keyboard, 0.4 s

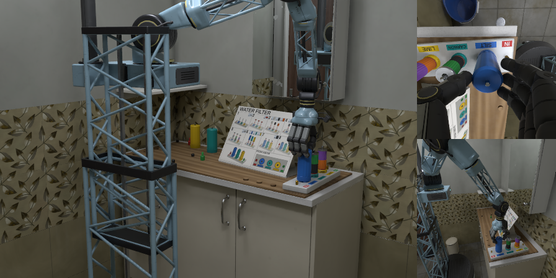R 394 462 1994, -1 100 0, -69 -1 -73, 52, tips 0 -38 176, 30 33 178, 0 38 179, -30 33 178. Base. Camera 1493, 0 20 98, 100 0 0

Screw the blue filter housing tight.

> d1 e13 x18 thumb 0 19 -5 index 0 -6 -2 middle 0 -13 -2 ring 0 -6 -2
